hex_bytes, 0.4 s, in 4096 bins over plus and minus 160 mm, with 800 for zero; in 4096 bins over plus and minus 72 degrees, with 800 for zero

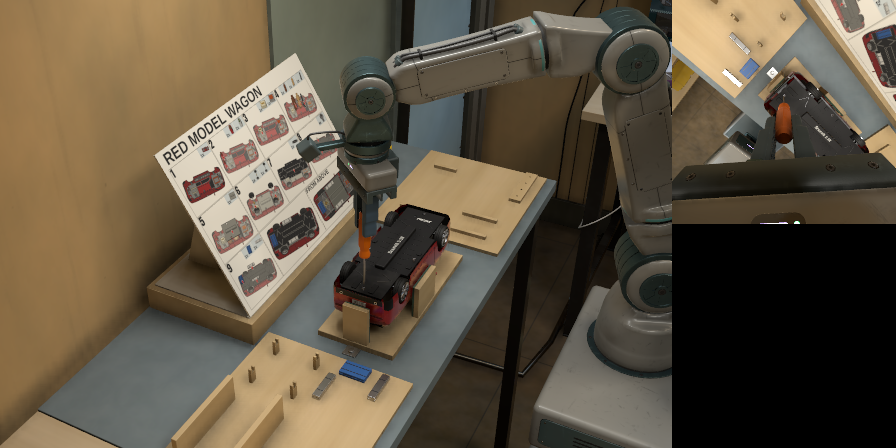R 32 758 1100, -1 100 1, -38 -1 93, 17. Camera 983, -1 57 82, 100 2 0

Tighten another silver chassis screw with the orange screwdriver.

8098148057FC809244FF9
